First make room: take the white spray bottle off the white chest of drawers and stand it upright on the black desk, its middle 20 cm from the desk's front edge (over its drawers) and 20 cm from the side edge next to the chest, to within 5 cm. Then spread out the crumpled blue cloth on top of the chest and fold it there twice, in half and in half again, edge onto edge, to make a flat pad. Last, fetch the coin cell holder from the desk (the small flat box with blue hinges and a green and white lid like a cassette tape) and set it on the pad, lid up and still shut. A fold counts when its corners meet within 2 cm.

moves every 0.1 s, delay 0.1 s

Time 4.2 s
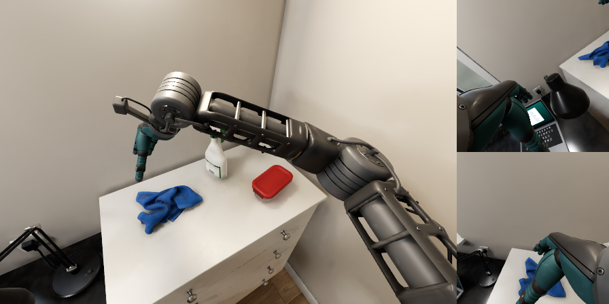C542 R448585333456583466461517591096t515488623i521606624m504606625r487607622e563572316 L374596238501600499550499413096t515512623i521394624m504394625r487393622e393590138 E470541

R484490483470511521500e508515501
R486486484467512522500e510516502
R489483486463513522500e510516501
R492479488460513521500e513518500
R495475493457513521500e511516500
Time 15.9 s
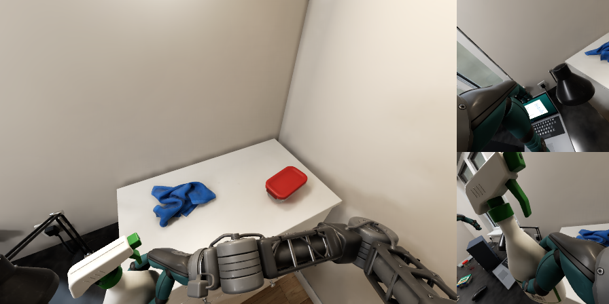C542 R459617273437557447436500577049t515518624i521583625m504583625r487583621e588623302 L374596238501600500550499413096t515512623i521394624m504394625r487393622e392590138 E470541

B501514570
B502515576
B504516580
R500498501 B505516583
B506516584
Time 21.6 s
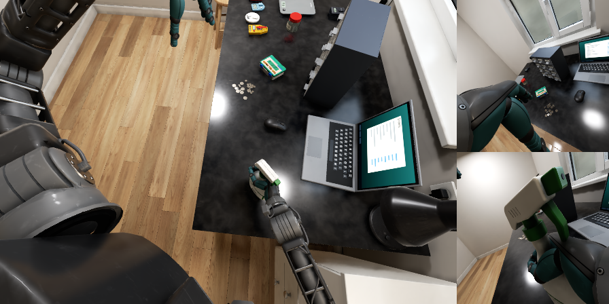C569 R525672295432556548555495584000t521553617i521559624m505556622r490578622e571637165 L481588363500600499427499431096t515512623i521394624m504394625r487393622e387582322 E547569

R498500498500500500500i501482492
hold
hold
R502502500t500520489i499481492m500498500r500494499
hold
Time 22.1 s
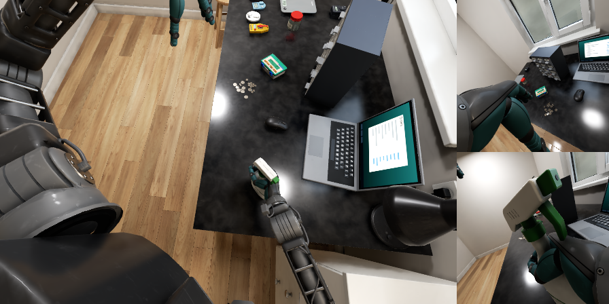C569 R524671295433557548555494584000t520553617i521559624m505554621r488577622e571637166 L481588363500600499427499431096t515512623i521394624m504394625r487393622e387582322 E547569

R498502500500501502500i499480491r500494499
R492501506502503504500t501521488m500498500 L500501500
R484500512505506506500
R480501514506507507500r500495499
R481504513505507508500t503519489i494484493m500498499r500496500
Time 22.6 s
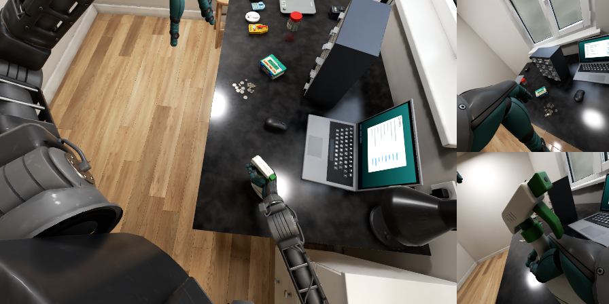C569 R522670298433552552558494581000t517555617i525554623m505552621r488571621e565641166 L481588363500600499427499431096t515512623i521394624m504394625r487393622e387582322 E547569

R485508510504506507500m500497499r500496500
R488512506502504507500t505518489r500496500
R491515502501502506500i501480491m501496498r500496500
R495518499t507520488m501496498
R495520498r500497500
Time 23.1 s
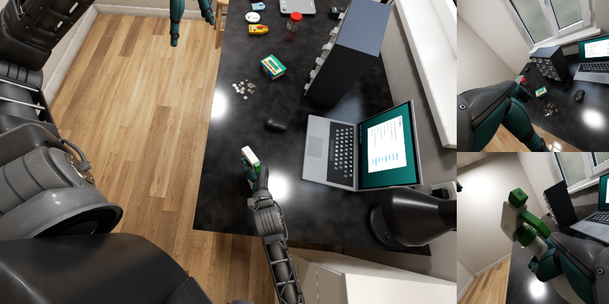C569 R517669303435547560564491576000t513556617i520556624m503553622r488565621e551647167 L481588363500600499427499431096t515512623i521394624m504394625r487393622e387582322 E547569

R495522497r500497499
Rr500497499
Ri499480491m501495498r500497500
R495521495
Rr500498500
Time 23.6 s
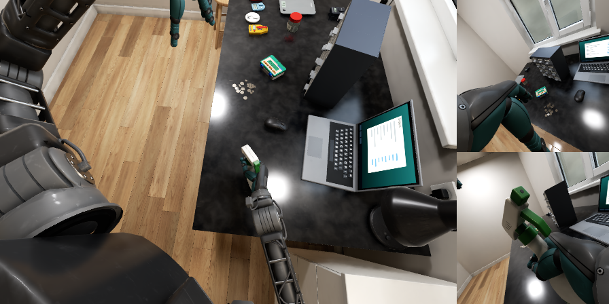C569 R517669304436549560564491576000t515557617i523553624m503553622r488560620e551648167 L481588363500600499427499431096t515512623i521394624m504394625r487393622e387582322 E547569

R496520496t505520488m501495498r500497500
R498514496502500506500
R501508495501500504500t505520487r500498500
R505505493501501504500r500497499e504497493
R509502491502502505500
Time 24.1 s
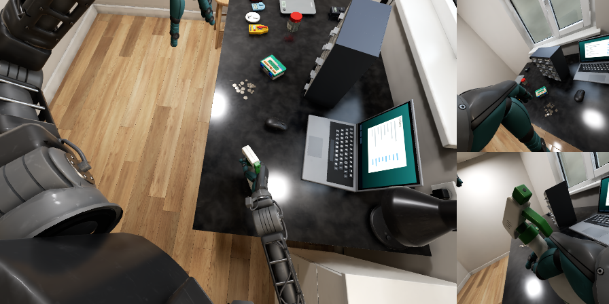C569 R517669303437551559564491576000t515558617i524552623m504552623r488558621e552647167 L481588363500600499427499431096t515512623i521394624m504394625r487393622e387582322 E547569

R512502488502503505500
R513504486502503505500
R513505485501503504500
R514507485500502503500
R513508485499502503500
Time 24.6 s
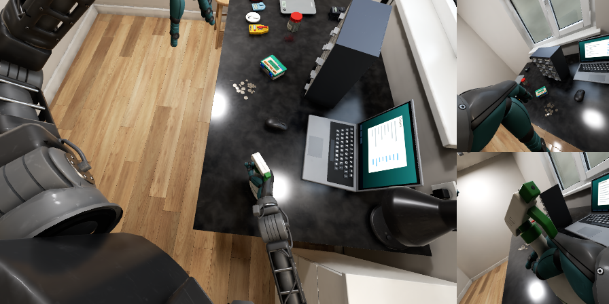C569 R522669298436544563567491574000t515558617i524552623m504552623r488560621e553646159 L481588363500600499427499431096t515512623i521394624m504394625r487393622e387582322 E547569

R512509486498502502500t505519488
R511511487497502501500r500494498
R510511488496502500500
R508511490
R506511493m501495497
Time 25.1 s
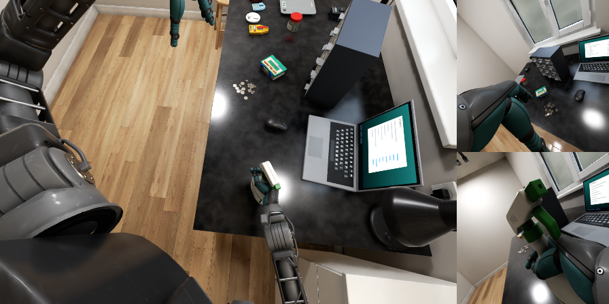C569 R526669294435539566568491572000t516558617i524551623m504552623r489562621e553645155 L481588363500600499427499431096t515512623i521394624m504394625r487393622e387582322 E547569

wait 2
Rt502510495i497492497m500497499r499496499
Rt499500500i500499500m499500500r500499500
Rt500498500i500502500m500502500r500502500
Rt500496500i500503499m500505500r500503500
Rt499483504i501510500m500510501r499509499
